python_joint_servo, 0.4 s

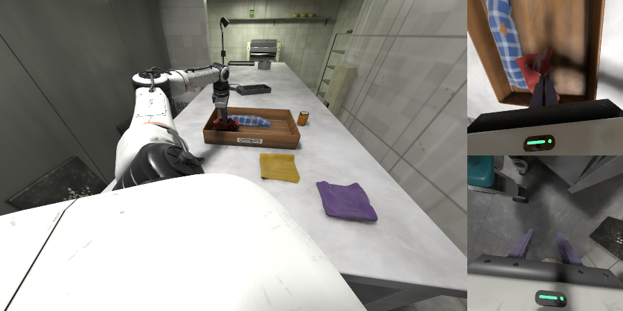R joints 113 70 -92 131 108 -99 -28, 320 -275 129, 0 0 -100, 100 0 0, 61. L joints 46 101 -51 61 90 -73 -61, 289 821 80, 13 29 -95, -40 -86 -32, 3. Torso joints 401. Base. Head 72 38. Camera 96 82 443, 24 75 -62, 95 -31 0
right.servo_j([1.968, 1.226, -1.610, 2.281, 1.893, -1.735, -0.496])
right.gripper.move(0.061)
left.servo_j([0.810, 1.755, -0.897, 1.057, 1.564, -1.278, -1.065])
left.gripper.move(0.003)
torso.move(0.401)
base.move(0.000, 0.000, 0.000)
head.move(1.257, 0.663)

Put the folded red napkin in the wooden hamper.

right.servo_j([1.968, 1.225, -1.610, 2.281, 1.893, -1.735, -0.496])
left.servo_j([0.804, 1.734, -0.890, 1.024, 1.626, -1.398, -1.098])
left.gripper.move(0.005)
